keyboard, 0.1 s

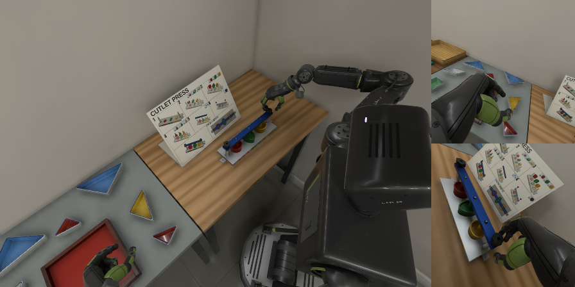R 224 773 750, -2 100 -1, -98 -2 20, 36, tips 16 23 124, 25 79 126, 6 70 125, -10 40 66, -21 39 60. L -263 565 93, 11 64 76, 99 0 -15, 18, tips 15 -24 124, 15 -70 126, 7 -44 74, -10 -40 66, -21 -39 59. Base. Camera 886, -5 81 58, 100 6 0

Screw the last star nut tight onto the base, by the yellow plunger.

R> a7 r1 w3 x5 index 0 -1 0 middle 0 2 1 L> d1 x1 B 0 0 -0.1
